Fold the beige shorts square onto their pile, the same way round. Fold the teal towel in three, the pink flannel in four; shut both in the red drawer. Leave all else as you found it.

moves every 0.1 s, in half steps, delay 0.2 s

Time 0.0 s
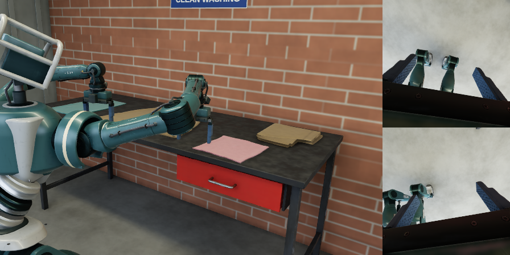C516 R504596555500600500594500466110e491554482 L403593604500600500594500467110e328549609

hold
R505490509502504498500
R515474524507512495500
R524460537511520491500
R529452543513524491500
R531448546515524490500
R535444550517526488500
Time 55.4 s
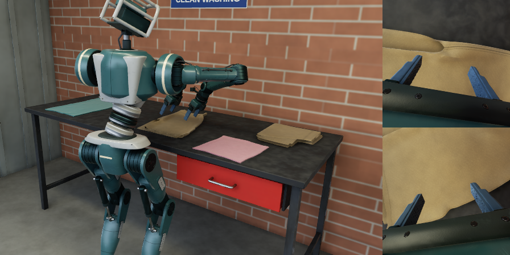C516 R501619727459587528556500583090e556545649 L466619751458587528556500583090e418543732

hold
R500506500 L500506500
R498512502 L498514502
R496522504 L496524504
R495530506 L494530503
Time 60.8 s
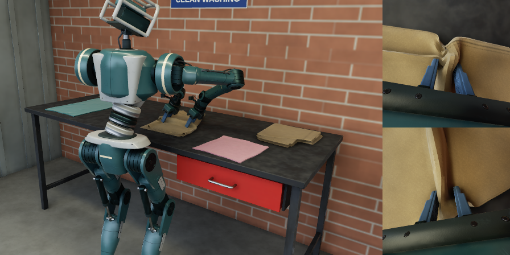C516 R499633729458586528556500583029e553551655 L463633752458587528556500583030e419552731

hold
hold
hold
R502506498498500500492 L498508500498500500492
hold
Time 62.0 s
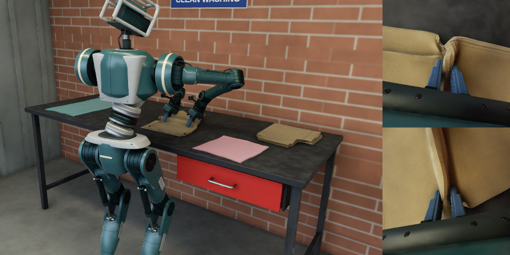C516 R499633729459586528555499583017e553551655 L463633752458586528556500583016e419552731

hold
R500502500498500500497 L500502500500500500497
R500502500498500500490 L500502500500500500490
L500504500
R502504500500500500494 L500504500498500500494
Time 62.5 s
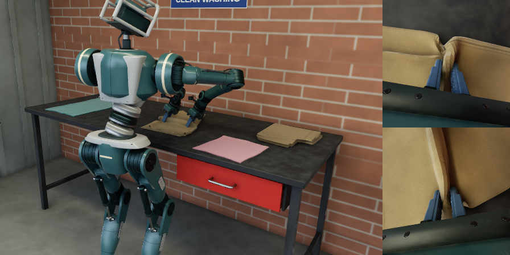C516 R499632729458587528555500583013e553551655 L463633752458586529556499583014e419552731

R502506500500500500494 L498504500498500500494
L498504500500500500494
R500504498 L500504500500500500494
L500504500500500500495
hold
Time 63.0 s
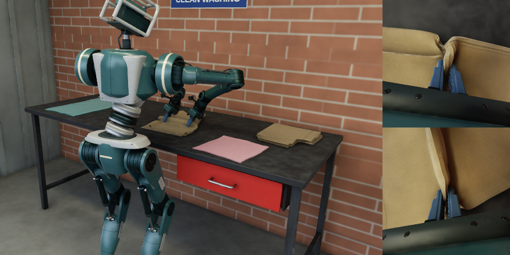C516 R499632729458586528555499583008e553551655 L463633752459586529556499583011e419552731

hold
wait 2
R502492498 L500492500
R502478498 L500478500498500500500
R500466498 L498464500
R500456500 L498456500
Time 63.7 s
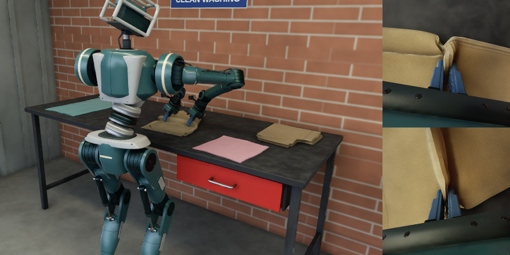C516 R499632729458586528555499583008e553551654 L464633752459586529556499583011e419551731

R502450500 L500450500
R500446500 L500446500
R500442500498500500500e505470492 L500442502
R500438500 L500438502
R500436500 L500434500
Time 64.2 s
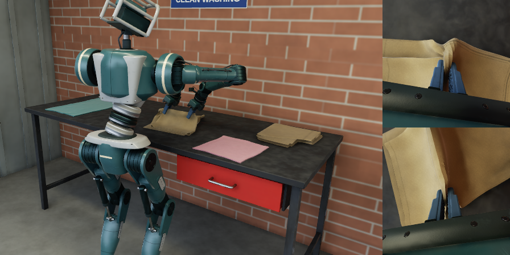C516 R499618729458587528555500583008e555546651 L463619752459587528556500583010e416543733

R500434500 L498432500
R500430502e501468492 L500430502
R500430500498502500500 L500430502498500500500
R500430500496500498500 L500430500496500498500
R502430500497500494500 L500428500496500496500
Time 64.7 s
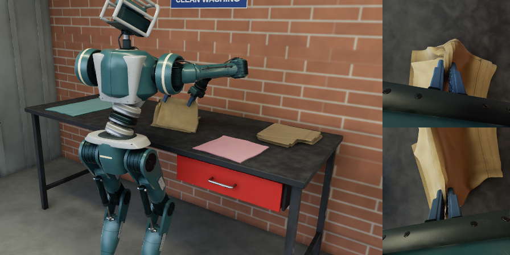C516 R499602729459587528556500583008e556538649 L463602753459587528556500583010e413533734

R502432500497500494500 L500430500497500494500
R500432500495500493500e491462507 L498432500497500494500
R500434502495500493500 L498436500497498494500e487460494
R500438502496498496500 L500438500496498496500e491452487
R500442500496500496500 L500442502496500496500e491460489
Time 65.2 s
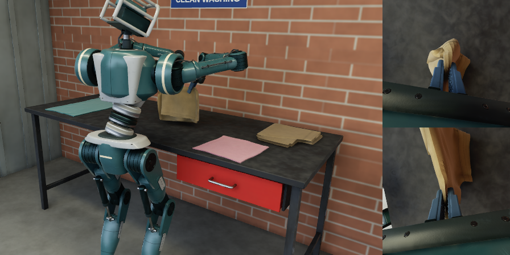C516 R499581729464590524556500583008e554529649 L463581753463590525556500583010e409523734

R500446500496500496500 L500444500496500496500e491468491
R500452500496500496500 L498450500496500496500e491468489
R500456500496500496500 L500454502496500496500e494464485
R500462500496500496500 L500462502e495472487
R500470502 L500470500498500498500
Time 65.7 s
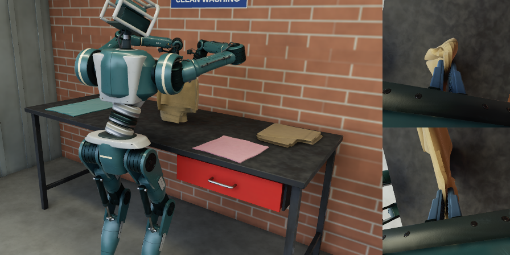C516 R499566729467592522556501583008e552522651 L463566753467592521556501583010e406512731

R500484500 L500484500
L500494500
hold
hold
hold
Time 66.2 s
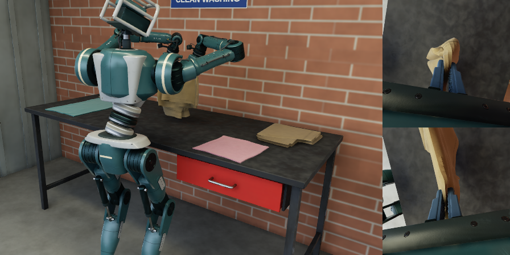C516 R499560729469593521556501583008e551519652 L463561753469593520556501583010e405508730

hold
hold
hold
hold
hold
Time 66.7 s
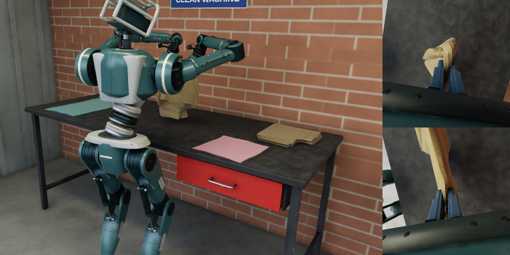C516 R499561729469593521556501583008e551519652 L463561753469593520556501583010e406508730

hold
hold
hold
hold
hold
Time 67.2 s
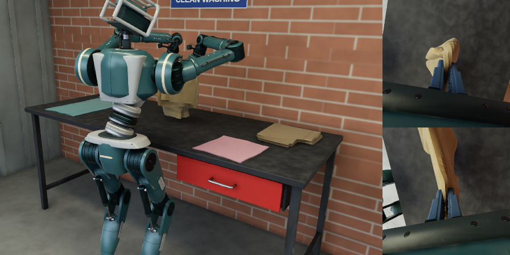C516 R499561729469593521556501583008e551519652 L463561753469593520556501583010e406508730

hold
hold
hold
hold
hold
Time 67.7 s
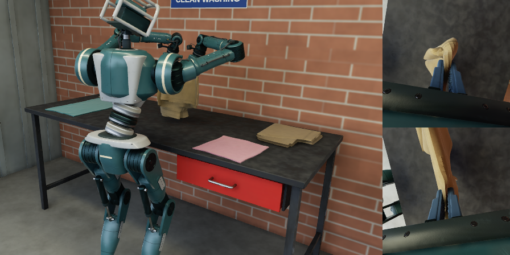C516 R499561729469593521556501583008e551519652 L463561753469593520556501583010e406508730

hold
hold
hold
hold
hold
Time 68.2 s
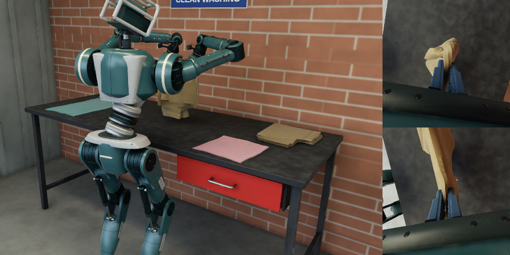C516 R499561729469593521556501583008e551519652 L463561753469593520556501583010e406508730

hold
hold
hold
hold
B499500500
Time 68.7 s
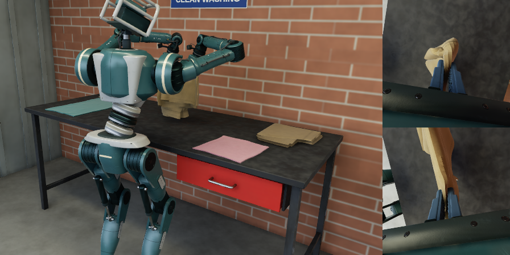C516 R499561729469593521556501583008e551519652 L463561753469593520556501583010e406508730

B491499497
B476497491
B461496486
B451495482
R498496496500500498500 B445494480
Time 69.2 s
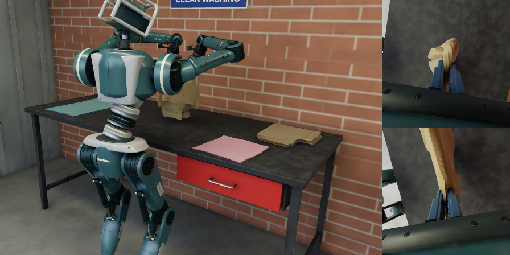C516 R499561722469593521558501582008e550519646 L464562746469593520557501582010e405508726

B445494480
B450495482
B460496485
B474497490
B489499496
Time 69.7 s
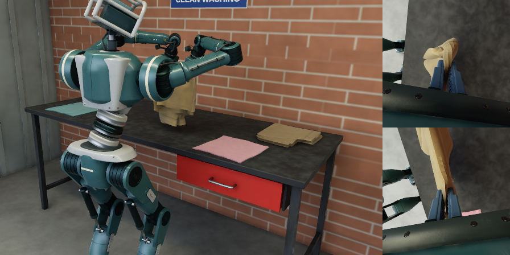C516 R496560688471593523563500578008e542518610 L463561715470593523563500578010e404508699

B499499499
B502497499
B502494497
B501491496
B500489495
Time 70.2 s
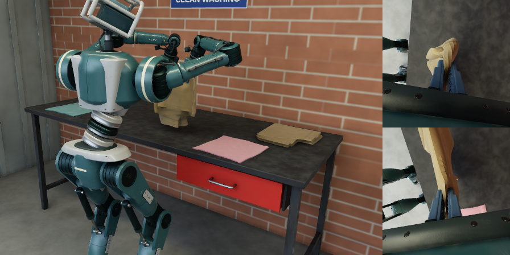C516 R497561683471593524564500577008e540518601 L463561710471593523564501577010e404508693

B500486494
B501484493
B501481492
B501479491
L500498500 B501477490
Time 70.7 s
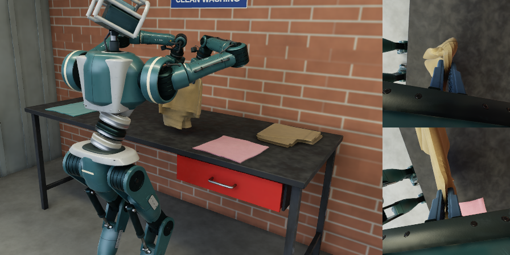C516 R506560678472593524566500575008e546518596 L473561706471593524566501575010e412508691

B502476489
B502474488
B502471487
B502469486
B503468485
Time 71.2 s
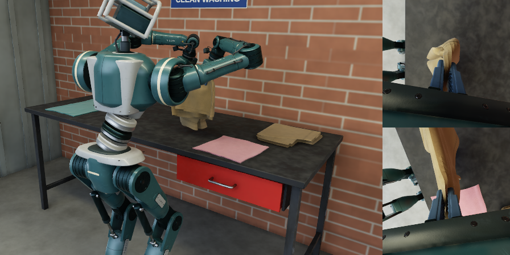C516 R519560670473593525569500573008e557518585 L488561699472593525568501573010e427508685

B503467485
B502466485
B502464484
B503463483
B503462483
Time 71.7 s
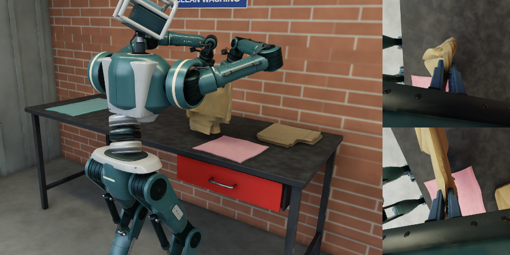C516 R540561656474593527573500569008e573518569 L510561687474593527572501569010e448508677

B503461483
B502461483
B502461482
B503460482
B503460482
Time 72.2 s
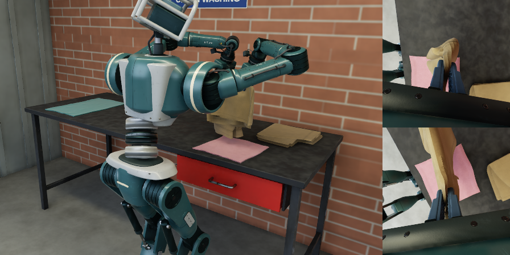C516 R565560637476593529577500563008e590518550 L537561669476593528577501564010e473508665

B503461482
B503461482
B503461483
B502462483
B502463483
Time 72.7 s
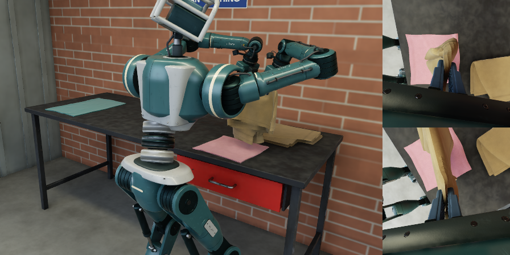C516 R587560617478593530582500558008e606518528 L562561652478593530581501558010e498508652

B503464484
R500500500 B503465485
B502466485
B502467485
B502469486
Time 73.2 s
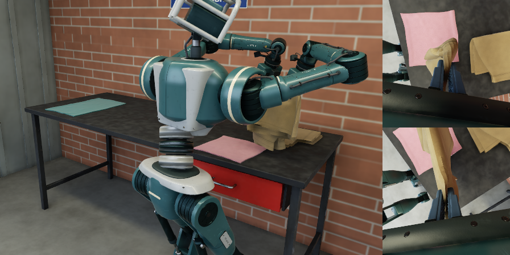C516 R607561598480593531585500553008e620518508 L583561634480593531585501553010e519508638

B502471487
B502473488
B502474488
B502477489
B502479491
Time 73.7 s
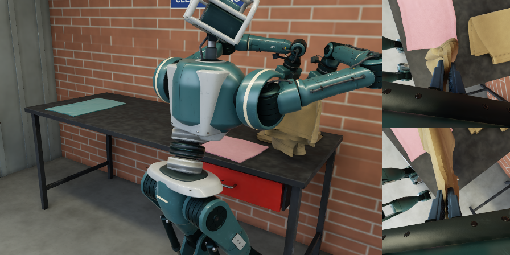C516 R621561581482593532588500548008e630518490 L600561618481593532587501549010e536508625

B502481492
B501483493
B501486493
B501488494
B501491496
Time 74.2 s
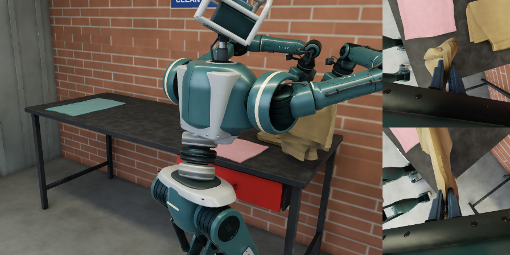C516 R630561569483593533589500545008e637518478 L610561607482593533589501546010e548508616

B500493497
B500496498
hold
B501500500
B502500500
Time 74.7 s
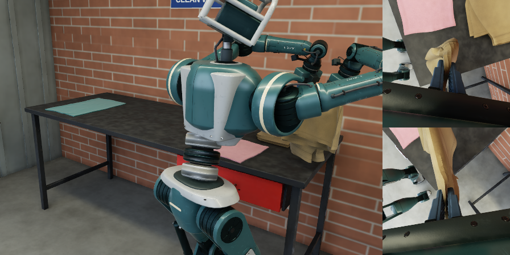C516 R634561565483593533590500544008e639518472 L614561603483593533590501544010e552508612

B504500500
B505501500
B506501500
B507501500
B509501500
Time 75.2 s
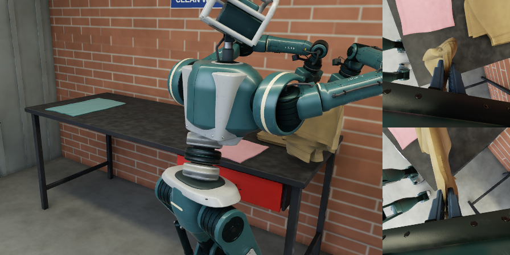C516 R635561566483593533590500544008e640518473 L615561604483593533590501544010e553508613

B510501500
B510501500
B509501500
B510502500
B510502500
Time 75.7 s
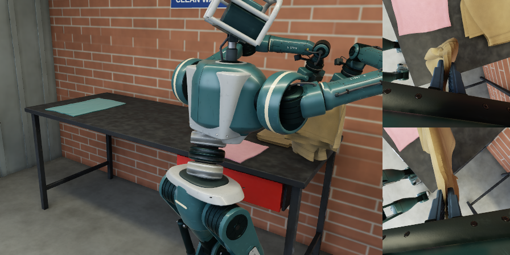C516 R638561570483593533590500544008e644518477 L619561608483593533590501544010e557508616

B510501500
B509501500
B508501500
B507501500
B506501500
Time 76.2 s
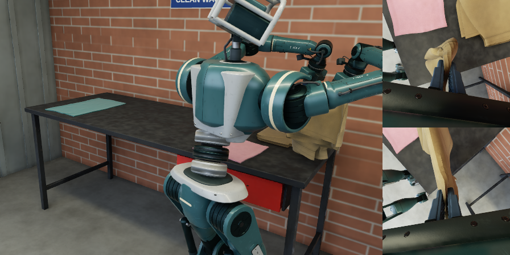C516 R642561574483593533590500544008e648518481 L623561612483593533590501544010e561508620

B505501500
B504500500
hold
hold
hold
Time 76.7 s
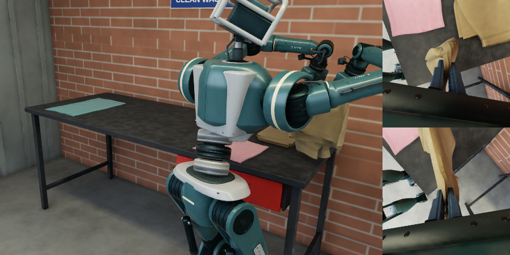C516 R644561576483593533590500544008e650518483 L624561614483593533590501544010e563508623

B501501500
hold
B502500500
B502500500
B503500500
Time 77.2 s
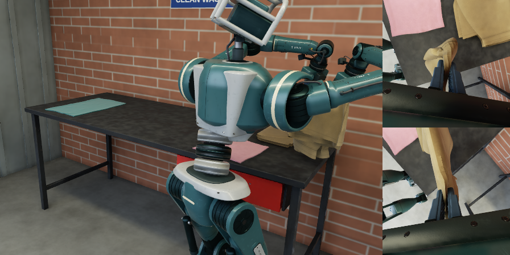C516 R644561576483593533590500544008e650518483 L625561614483593533590501544010e563508623

B503501500
B503501500
B504500500
B504500500
B504501500
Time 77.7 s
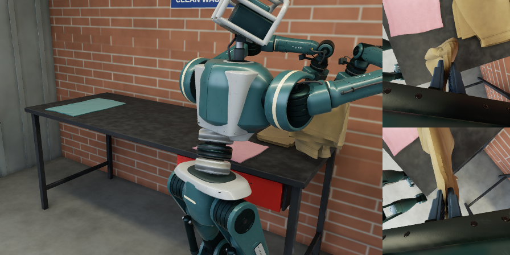C516 R645561577483593533590500544008e651518484 L626561615483593533590501544010e564508624

B505501500
B505501500
B505500500
B505500500
L500500500 B498500500
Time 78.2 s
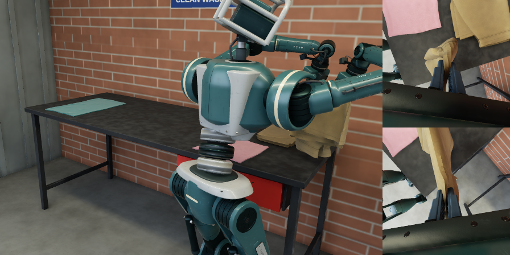C516 R647561579483593533590500544008e653518486 L628561617483593533590501544010e566508626

B492499500
B489499500
hold
hold
hold
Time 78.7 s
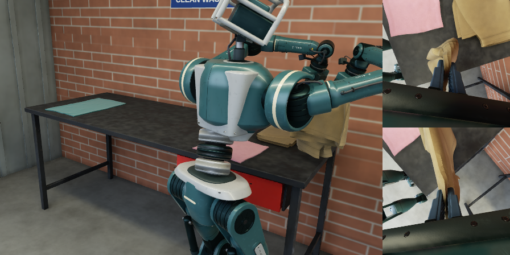C516 R645560577483593533590500544008e651518485 L625561615483593533590501544010e564508624

hold
hold
hold
hold
hold
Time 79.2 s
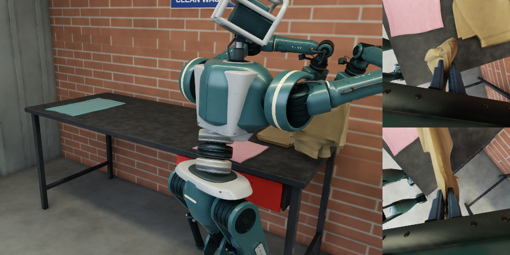C516 R645560577483593533590500544008e651518484 L625561615483593533590501544010e564508624

hold
hold
L500500500
hold
hold
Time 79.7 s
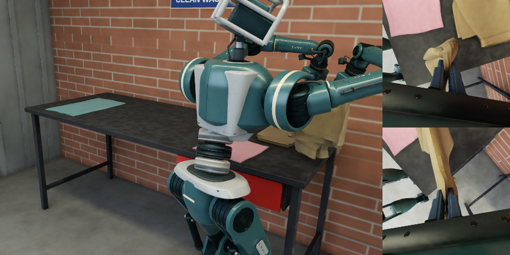C516 R645561577483593533590500544008e651518484 L625561615483593533590501544010e564508624

hold
hold
B499500500
B496500500
B495499500
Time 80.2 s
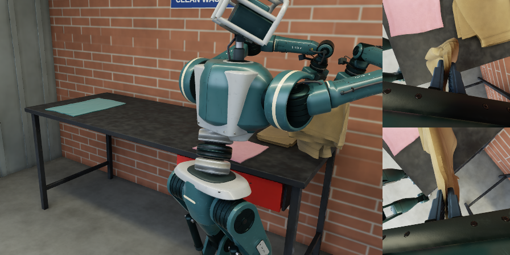C516 R645561577483593533590500544008e651518484 L625561615483593533590501544010e564508624

B495499500
B501500500
hold
hold
hold
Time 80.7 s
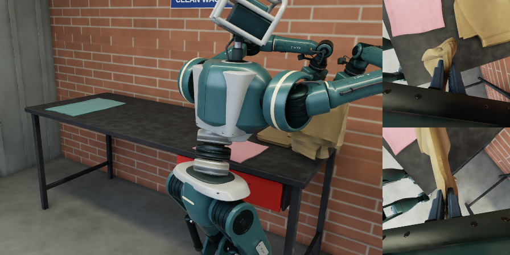C516 R644560576483593533590500544008e650518483 L624561614483593533590500544010e563508623

hold
hold
hold
L500500500
hold
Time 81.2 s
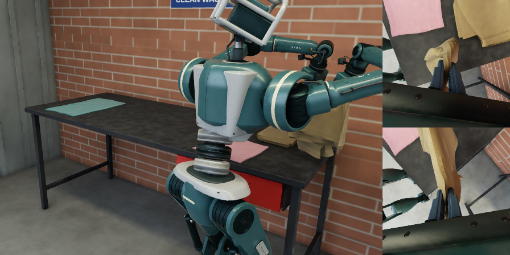C516 R644561576483593533590500544008e650518484 L625561615483593533590501544010e563508623

hold
hold
hold
hold
hold
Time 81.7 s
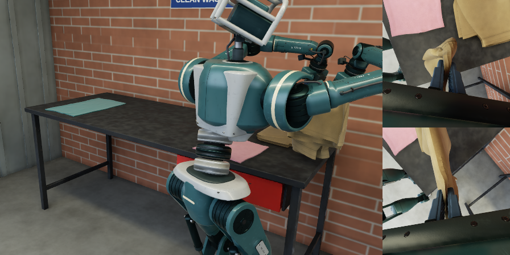C516 R644561576483593533590500544008e650518484 L625562615483593533590501544010e563508623

hold
hold
hold
hold
hold
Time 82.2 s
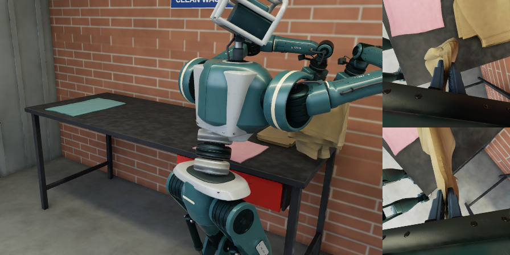C516 R644561576483593533590500544008e650518484 L625562615483593533590501544010e563508623

hold
hold
hold
hold
hold
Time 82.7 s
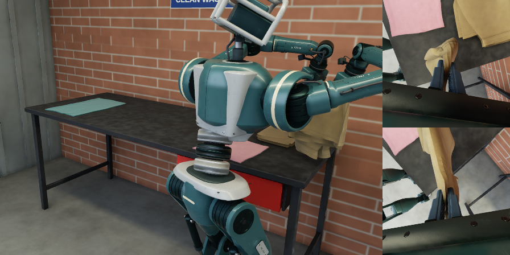C516 R644561576483593533590500544008e650518484 L625562615483593533590501544010e563508623

hold
hold
hold
hold
hold
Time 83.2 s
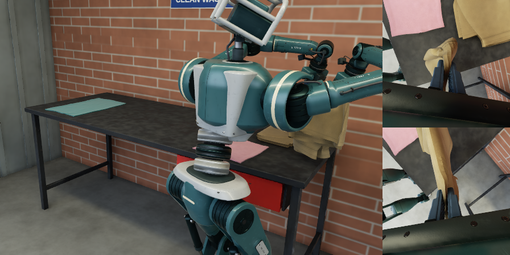C516 R644561576483593533590500544008e650518484 L625562615483593533590501544010e563508623

hold
hold
hold
hold
hold
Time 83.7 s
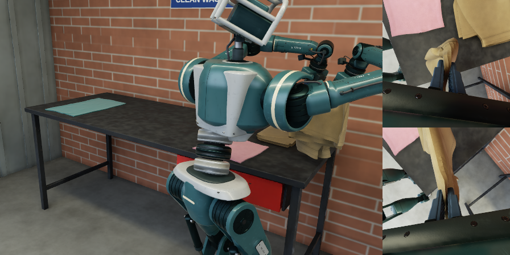C516 R644561576483593533590500544008e650518484 L625562615483593533590501544010e563508623

hold
hold
hold
hold
hold
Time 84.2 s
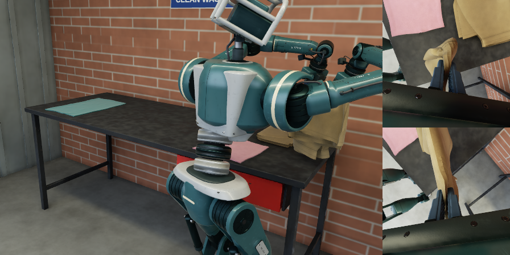C516 R644561576483593533590500544008e650518484 L625562615483593533590501544010e563508623

hold
hold
hold
hold
hold
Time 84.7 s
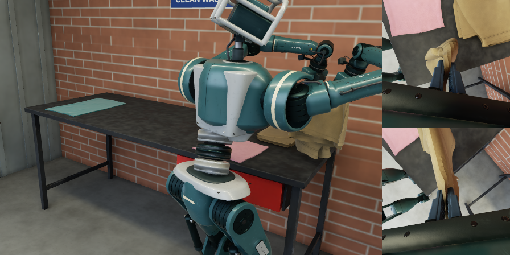C516 R644561576483593533590500544008e650518484 L625562615483593533590501544010e563508623

hold
hold
hold
hold
B500497499
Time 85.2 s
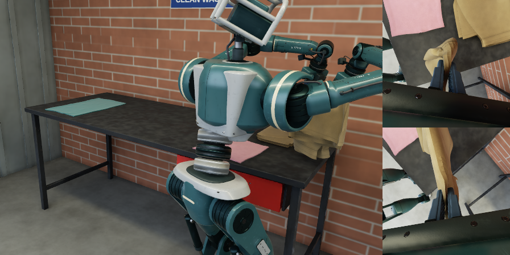C516 R644561576483593533590500544008e650518484 L625562615483593533590501544010e563508623

B502491497
B504483495
B505477494
B506473492
B506470491
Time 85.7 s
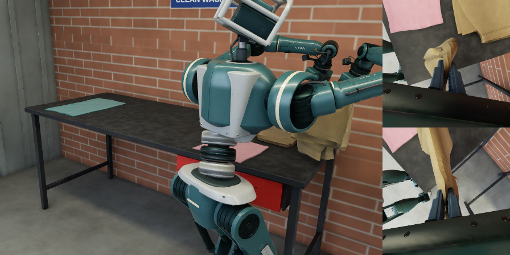C516 R647560573484593533590500543008e653518480 L628561611483593533590501544010e567508620

B507468491
B507468491
B506470491
B505474493
B505479494
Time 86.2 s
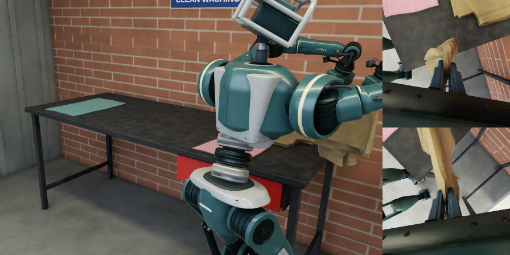C516 R664561556485593534592500540008e664518465 L646562595484593534592501540010e583508608

B504485496
B502492498
hold
hold
hold
